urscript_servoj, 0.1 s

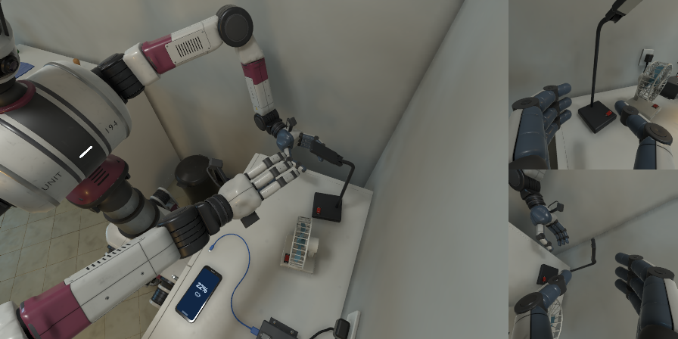R joints 109 21 65 102 -31 10 -20, 568 152 338, 38 90 -24, 44 5 89, 66, tips 0 -42 145, 23 41 147, 0 41 146, -23 41 147. L joints 112 46 0 100 109 -68 -90, 594 369 140, 89 -44 -11, -44 -90 0, 65, tips 0 42 145, 23 -41 146, 0 -41 147, -23 -41 146. Torso joints 275. Camera 693 -134 798, -32 49 -81, 89 44 -8
servoj([1.9048, 0.3615, 1.1300, 1.7740, -0.5404, 0.1763, -0.3485]) # right
rq_move(122) # right
set_thumb([0.000, -0.042, 0.145]) # right
set_index([0.023, 0.041, 0.147]) # right
set_middle([0.000, 0.041, 0.146]) # right
set_ring([-0.023, 0.041, 0.147]) # right
servoj([1.9610, 0.8056, -0.0001, 1.7464, 1.9060, -1.1794, -1.5750]) # left
rq_move(123) # left
set_thumb([0.000, 0.042, 0.145]) # left
set_index([0.023, -0.041, 0.146]) # left
set_middle([0.000, -0.041, 0.147]) # left
set_ring([-0.023, -0.041, 0.146]) # left
set_torso([0.275])

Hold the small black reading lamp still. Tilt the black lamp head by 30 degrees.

halt
